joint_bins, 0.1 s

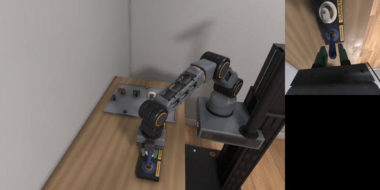R joints -54 46 61 0 73 143, 403 471 129, 0 0 -100, -100 -2 0, 33. Torso joints 475. Base. Camera 361 884 683, 15 -80 -58, -98 -21 3

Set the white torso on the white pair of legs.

128 127 124 128 133 128 89 128 128 128 128
